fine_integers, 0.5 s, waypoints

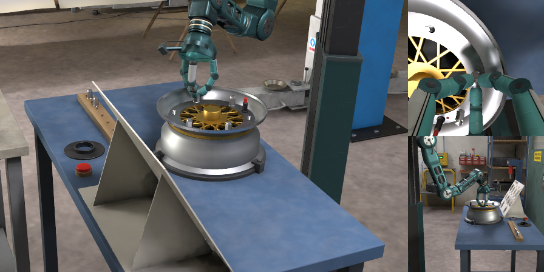R 301 348 138, 0 1 -100, -24 -97 0, 8, tips 0 -12 150, 10 6 150, -11 7 150. Base. Camera 264 2001 813, 1 -90 -44, -100 -3 4
30075,34787,13766,-31131,3783,67,831,0,-1225,15039,1037,599,15008,-1138,657,15016,0,0,0

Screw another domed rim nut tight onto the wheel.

30114,34773,14027,-31241,-3439,-107,1452,0,-1489,15075,1300,735,15042,-1373,777,15034,0,-2,-2
